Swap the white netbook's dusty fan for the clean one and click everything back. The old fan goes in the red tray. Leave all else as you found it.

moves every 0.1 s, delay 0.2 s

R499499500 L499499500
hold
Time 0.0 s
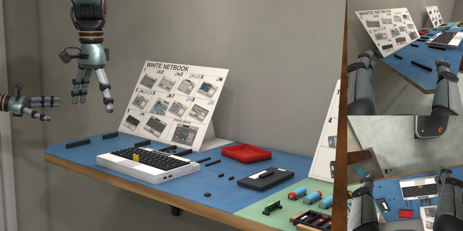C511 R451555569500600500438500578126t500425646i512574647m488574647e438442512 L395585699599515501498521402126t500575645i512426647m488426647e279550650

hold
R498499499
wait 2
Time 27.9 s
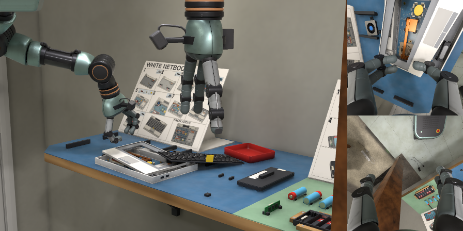C511 R511538453500600500480500598126t500425646i512574647m488574647e474426408 L468595641526594521445532423029t500523629i512477630m488477630e377521623

L544487481494477492500t500497500i500505500m500505500
L545490481493477495500t500496500
L545494481492477498500t500496500
L543499482491477503500t500500499
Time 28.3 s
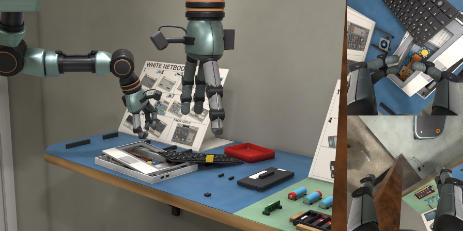C511 R511538453500600500480500598126t500425646i512574647m488574647e474426408 L488589633531592523478530407023t500522629i512482630m488482630e394533608

L541503483490478507500t500498499i500503499m500503499
L539505485490480509500t500501500i500501500m500500501
L537506486490481509500t500497499i500502499m500502499
L535506486490481509500t500499501i500499501m500499501
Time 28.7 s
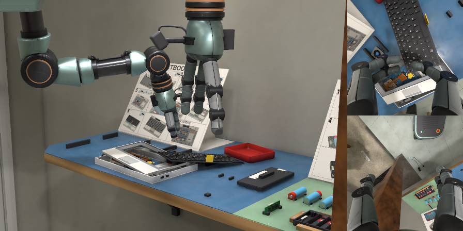C511 R512539453500600500480500598126t500425646i512574647m488574647e474426408 L507590625518597518509517402018t500519629i512484630m488484630e422535598

L533506487490481509500m500499500
L529507489491483508500
L524509491493486506500i500499500
L514513494495492504500
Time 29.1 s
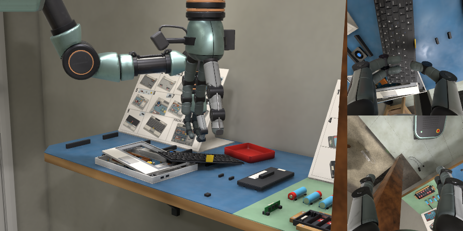C511 R512539453500600500480500598126t500425646i512574647m488574647e474426408 L522593619501600506535505407017t500518629i512484631m488484631e447527598

L505514497498496501500
L499508500
L498502501
hold
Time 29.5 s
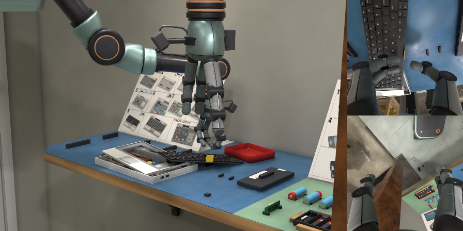C511 R512539453500600500480500598126t500425646i512574647m488574647e474427408 L528599616495600500546502411018t500518630i512484631m488483631e455522599

hold
hold
hold
hold
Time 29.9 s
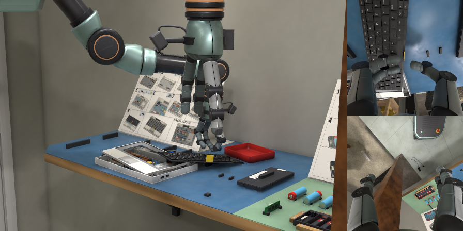C511 R511538453500600500480500598126t500425646i512574647m488574647e474426408 L528599617496600500545502411018t500518630i512483631m488483631e455522599

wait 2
L498499500
L498502501
L499509503502502500500
L500515504503502500500
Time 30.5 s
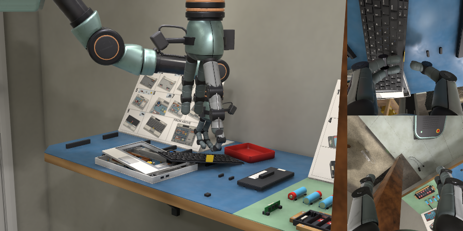C511 R511539453500600500480500598126t500425646i512574647m488574647e474426408 L528599617496600500545502411018t500518630i512483631m488483631e455522599

L499517502
L499513501
L499507501
hold
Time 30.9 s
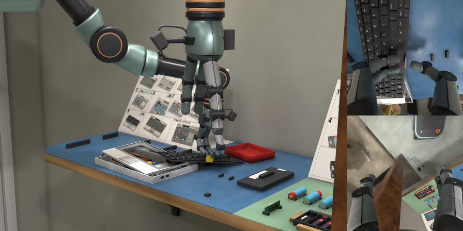C511 R512539453500600500480500598126t500425646i512574647m488574647e474426408 L528606618495600503544505410018t500518630i512483631m488483631e458519599

hold
L498499500
hold
Lt500498500i500502500m500502500
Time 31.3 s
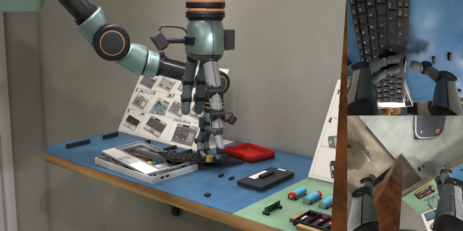C511 R512539453500600500480500598126t500425646i512574647m488574647e474426408 L528607618495600503544505410018t500518630i512483631m488483631e458519599

Lt500494500i500505500m500505500
hold
Li500505500m500505500
Lt500497500i500505500m500505500
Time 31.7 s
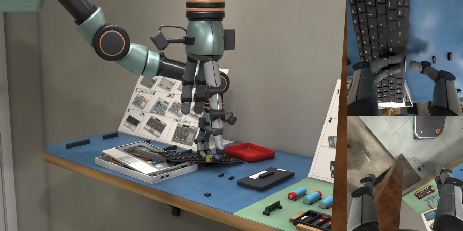C511 R512539453500600500480500598126t500425646i512574647m488574647e474426408 L528607618495600503544505410010t500514630i512487631m488487631e458519599

Lt500497500i500505500m500505500
Lt500496500i500505500m500505500
Lt500496500i500505500m500505500
Lt500496500
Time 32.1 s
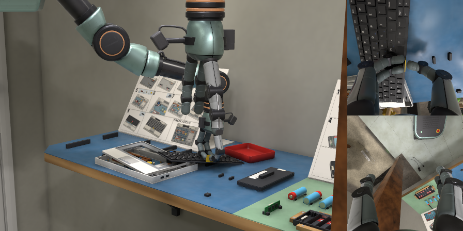C511 R512539453500600500480500598126t500425646i512574647m488574647e474426408 L528607618495600503544505410001t500510630i512492631m488492631e458519599

L499487501t500497497i500503498m500503498
L498471501t500492493i500507495m500507495
L498466500500503499500t500487488i500512491m500511491
L498470500500506499500t500486489m500512492
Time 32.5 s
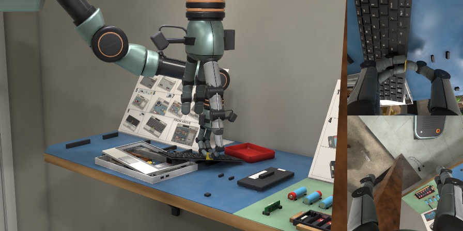C511 R512539453500600500480500598126t500425646i512574647m488574647e474426408 L528601618496600503544504410000t500509630i512494631m488494631e456521599

L499481500500514499500t500486490i500512493m500512493
L500492501500524498500
L500500501499531497500
L500501501499535496500
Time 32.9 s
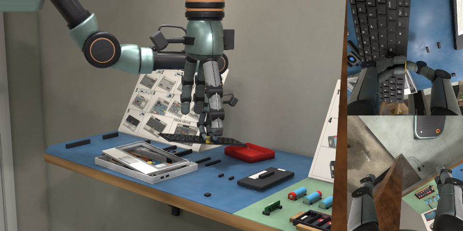C511 R511538453500600500480500598126t500425646i512574647m488574647e474426408 L528593618499600503524504403000t500508629i512495630m488495630e452524598

L499502500500537496500
L500501501500537495500
L500501501499536496500
L500501501499535496500
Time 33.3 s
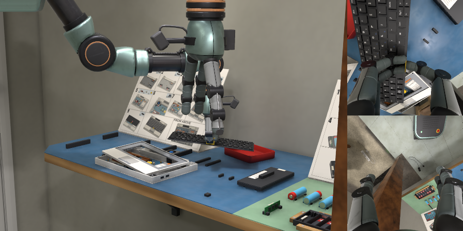C511 R512539453500600500480500598126t500425646i512574647m488574647e474426408 L529594618506600501469503405000t500508629i512495630m488495630e448526599

L500505501499529496500
L499509501500521497500
L499515501500512498500
L499521500500505499500
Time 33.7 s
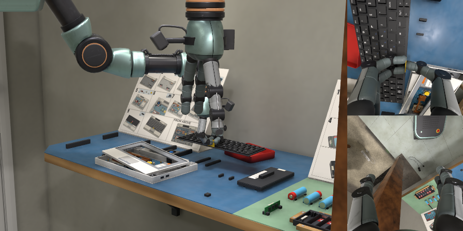C511 R512539453500600500480500598126t500425646i512574647m488574647e474426408 L530597618511599496432505426000t500508629i512495630m488495630e446527601

L499516500
L499505500
hold
hold
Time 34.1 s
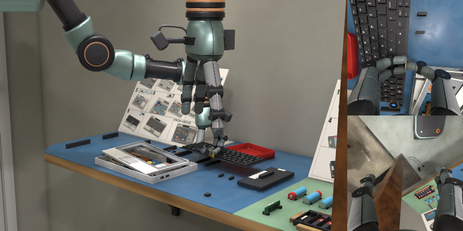C511 R512539453500600500480500598126t500425646i512574647m488574647e474426408 L530603618511599496429505430000t500508629i512495630m488495630e448526601

hold
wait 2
L499508501500501500500
L500517501501501499500
L499518500
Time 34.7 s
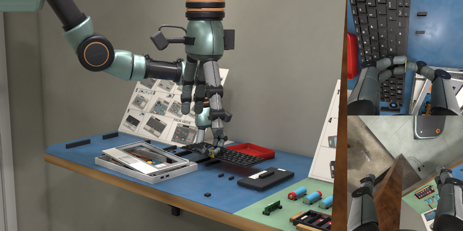C511 R512539453500600500480500598126t500425646i512574647m488574647e474426408 L530605618511599496429505430000t500508629i512495630m488495630e448525601

L499514500
L499507500
hold
hold
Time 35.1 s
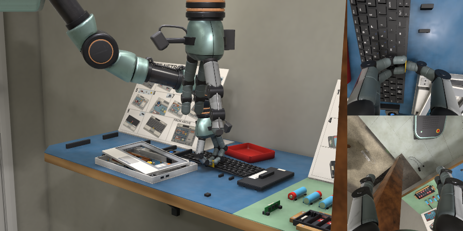C511 R512539453500600500480500598126t500425646i512574647m488574647e474426408 L530611618512599497429506430000t500508629i512495630m488495630e451524601

hold
Lt500489493i500509495m500509495
Lt500496498i500503499m500503499
Lt500501500i500499500m500499500
Lt500502500i500498500m500498500
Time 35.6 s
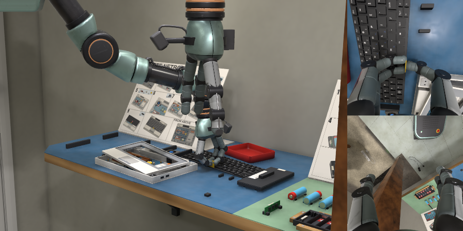C511 R512539453500600500480500598126t500425646i512574647m488574647e474426408 L530611618512599497429506430000t500509629i512495630m488495630e451524601

Lt500504500i500497500m500497500
Lt500504500i500496500m500496500
Lt500509500i500489500m500490500
Lt500506500i500491500
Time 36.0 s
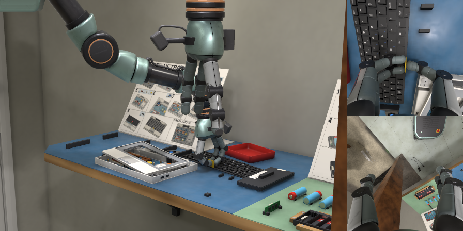C511 R512539453500600500480500598126t500425646i512574647m488574647e474426408 L530611618512599497429506430003t500512629i512492631m488492630e451524601

L499499501i500494500m500494500
hold
L499496501
L499482501
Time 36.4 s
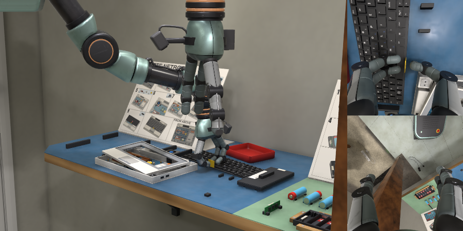C511 R512539453500600500480500598126t500425646i512574647m488574647e474426408 L530611618512599497429506430017t500518629i512483631m488484630e451524601

L498468501
L492466501500501501500
L484472501
L473482503501502501500
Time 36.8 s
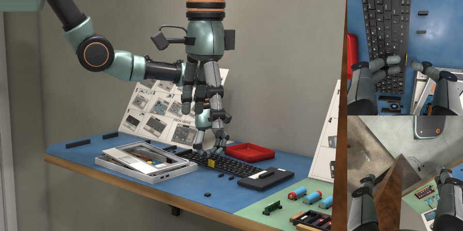C511 R512539453500600500480500598126t500425646i512574647m488574647e474426408 L529601618512599497428506431018t500518629i512483631m488484630e446527601

L467491504501503502500
L477497503
hold
hold
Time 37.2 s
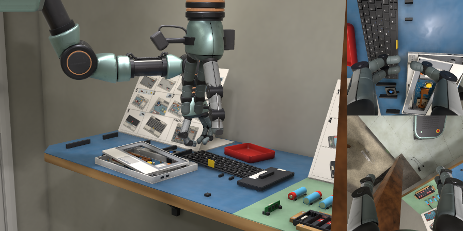C511 R511538453500600500480500598126t500425646i512574647m488574647e474426408 L518596619510599498426506433018t500518629i512483631m488484630e435531601

hold
hold
hold
L482496502503501495500t500508501i500492500m500491501
